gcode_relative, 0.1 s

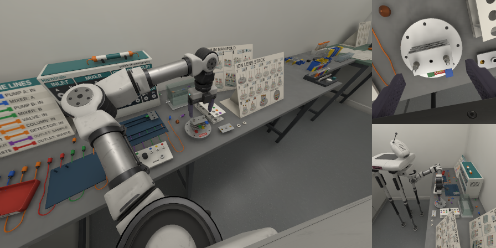R 658 -203 134, 0 -1 -100, 15 -99 1, 89. Base. Camera 248 -21 505, 67 -18 -71, -26 -96 0

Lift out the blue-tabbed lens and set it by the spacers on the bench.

G91 G1 X-0.3 Y0.6 Z-0.2
